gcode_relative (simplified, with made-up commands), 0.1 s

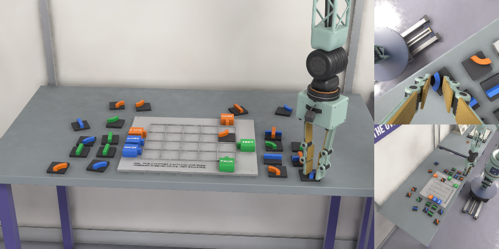R 381 -321 36, 0 0 -100, 75 -66 0, 31. Base. Camera 645 1169 926, 7 -89 -45, -100 -8 0

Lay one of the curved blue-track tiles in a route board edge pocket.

G91 G1 X0.0 Y0.0 Z0.0 A0.0 B0.0 C0.0 S0.0
